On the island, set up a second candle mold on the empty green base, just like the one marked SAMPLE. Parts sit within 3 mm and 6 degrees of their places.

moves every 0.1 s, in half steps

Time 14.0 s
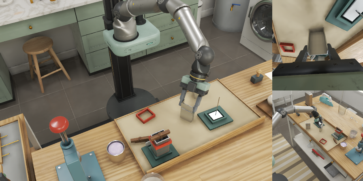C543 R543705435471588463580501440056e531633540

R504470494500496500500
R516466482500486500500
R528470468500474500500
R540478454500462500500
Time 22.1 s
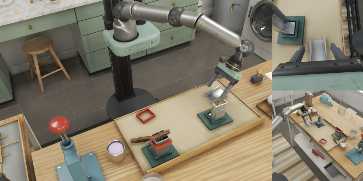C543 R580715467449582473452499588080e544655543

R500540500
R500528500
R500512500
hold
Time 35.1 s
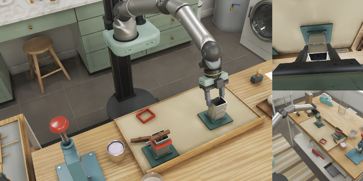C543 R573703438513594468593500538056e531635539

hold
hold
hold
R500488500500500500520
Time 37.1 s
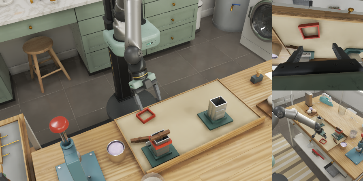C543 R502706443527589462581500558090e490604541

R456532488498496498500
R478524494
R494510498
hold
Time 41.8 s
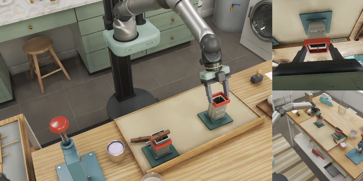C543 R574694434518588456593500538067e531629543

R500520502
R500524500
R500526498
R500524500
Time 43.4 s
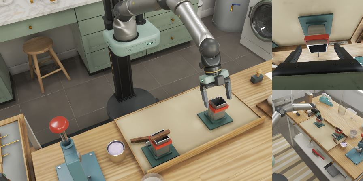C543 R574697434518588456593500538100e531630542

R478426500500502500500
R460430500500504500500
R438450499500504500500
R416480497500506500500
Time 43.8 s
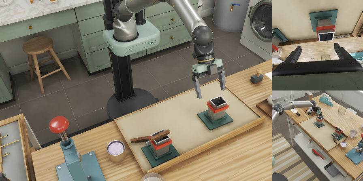C543 R563684434517588456594500535100e526621545

R396504497500508500500e470458508
R386522495502510500500e468466504
R384530489502510500500e464476494
R386534481500510500500e462488482
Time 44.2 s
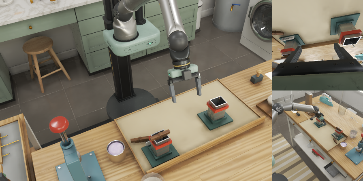C543 R538689432514588455596499528100e519614545

R390536473500510500500
R392536463500508500500
R392536455500508502500
R398534447500510500500
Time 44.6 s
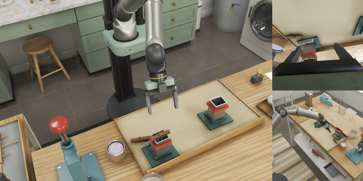C543 R514697423510588454598500522100e509616537

R403534441500510500500
R407538441500508500500
R420538449500508500500
R440536461
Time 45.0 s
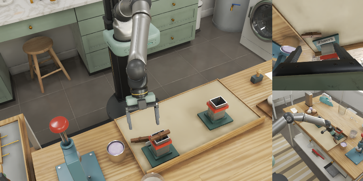C543 R494705411507589454599500515100e499626525

R462532476498504500500e484534476
R480524488
hold
hold
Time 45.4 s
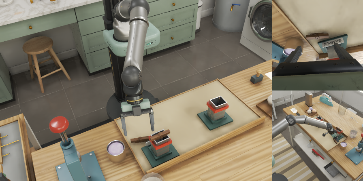C543 R491709408507588453599500514100e496631522

hold
hold
R502526500
R502550500
R502554500502500500500
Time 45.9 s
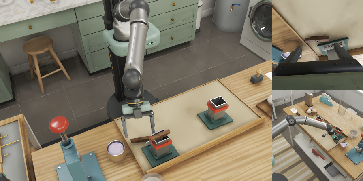C543 R491715408507588453599500514100e496633521

R500540500
R500522500
hold
hold
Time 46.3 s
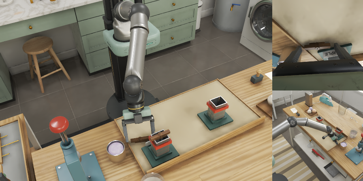C543 R491720408507589454599500514100e496636520

R500500500500500500469
hold
hold
hold
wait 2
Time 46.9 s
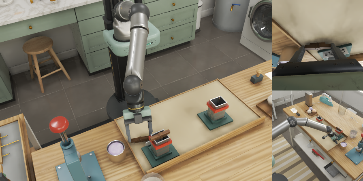C543 R491720408507589454599500514079e496636520

R502486500
R510470502
R532460510500496500500
R556458519500494502500
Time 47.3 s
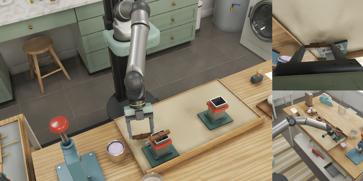C543 R494715409508588454599500515079e498633521

R580450525500494502500
R592448529500492500500
R598448531500492500500e550474536
R600448531500492500500e550478536
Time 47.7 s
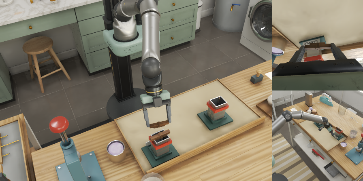C543 R514703415510588454598500521079e508626529

R602452531500492500500e544480534
R600452531500490500500e540484532
R602454531502490500500
R602452531500492500500
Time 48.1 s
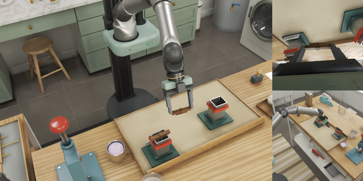C543 R537693422513589455596500528079e517622537

R602454531500492500500
R602458531500490500500
R600464531500492500500
R598470531500492500500
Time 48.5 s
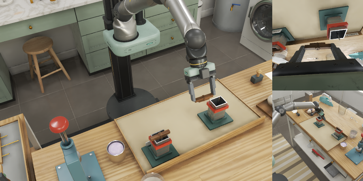C543 R559683430515589456594501534079e524623542

R584484527500492500500
R562498519500494500500
R538514510
R518522504500498498500
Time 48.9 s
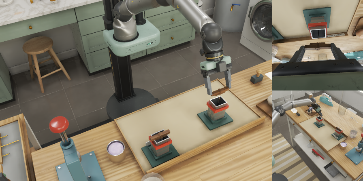C543 R574682434517589457593501538079e529626543

R506516502
hold
hold
hold
R500506500500500502500
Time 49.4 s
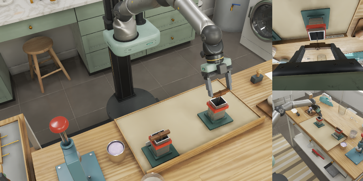C543 R574684434518588457592500538079e529626543

R500510500500500504500
R500514500
R500514500
R500518500
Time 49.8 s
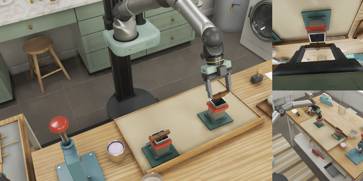C543 R574687434516589457592502538079e530628543

R500522500
R500524500e510508502
R500522500
R500518500
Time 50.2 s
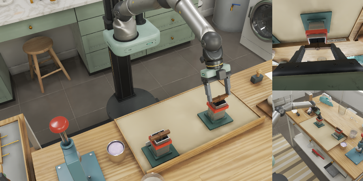C543 R574692434516589457592502538079e531629543

R498514500
R500512500
R500510500
hold
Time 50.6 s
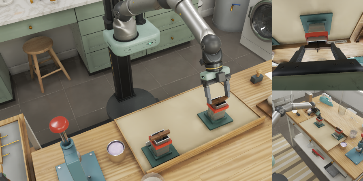C543 R574695434516589457592502538079e532630543

hold
R500504500
hold
R500504500500500500513
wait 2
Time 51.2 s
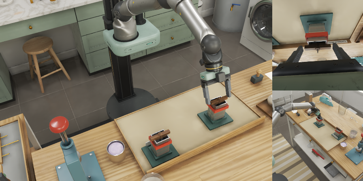C543 R574695434516589456592502538092e532630543

hold
R500494500
R500478500
R498460502
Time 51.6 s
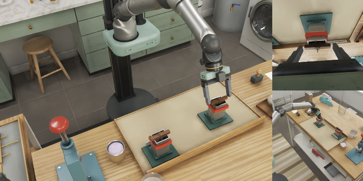C543 R574693434516589456592502538092e531629543

R494438510
R488424520
R478422538
R467430554
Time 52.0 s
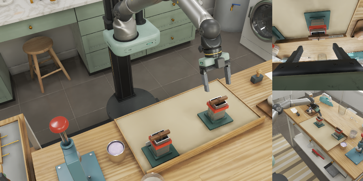C543 R572680438516588456592502538092e529619549

R463444562
R463462558
R474478546
R482486534e494474532
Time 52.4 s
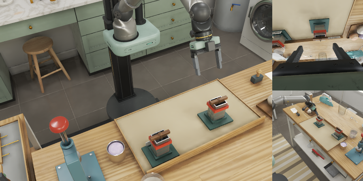C543 R564668451517588456592502538092e524604562

R490494516
R496498504
hold
R500500500
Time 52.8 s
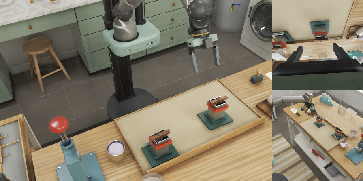C543 R562667454516589456592502538092e524603564

hold
hold
hold
hold
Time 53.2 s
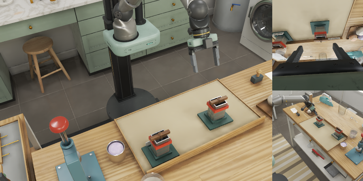C543 R563668454516589456592502538092e524603564

hold
hold
hold
hold
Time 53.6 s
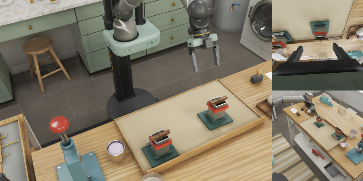C543 R563668454516589456592502538092e524603564

done
